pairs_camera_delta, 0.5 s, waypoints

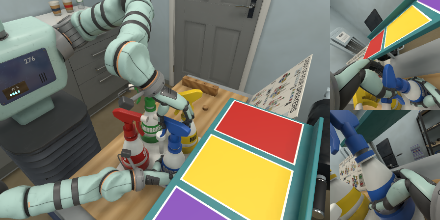R 33 168 626, 57 -34 75, 81 36 -45, 68, tips 18 2 104, 22 82 105, 7 81 105. L 24 38 506, 2 75 66, -100 0 2, 41, tips 14 -12 105, 19 -69 106, 5 -62 105. Base. Camera 607, -2 -76 -66

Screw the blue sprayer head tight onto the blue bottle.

R: position x=+0 y=+5 z=+5 rotation rx=+0.5 ry=-0.4 rz=+0.4 grip=-15 thumb thumb_x=-2 thumb_y=+36 thumb_z=-5 index index_x=-3 index_y=-17 index_z=+2 middle middle_x=-2 middle_y=-18 middle_z=-2 | L: position x=+4 y=+2 z=-1 rotation rx=+1.0 ry=+50.4 rz=+44.4 grip=-39 thumb thumb_x=+1 thumb_y=-32 thumb_z=-9 index index_x=-2 index_y=+26 index_z=-6 middle middle_x=-1 middle_y=+16 middle_z=-5 | base forward=+0 left=+0 turn_left=+0.0
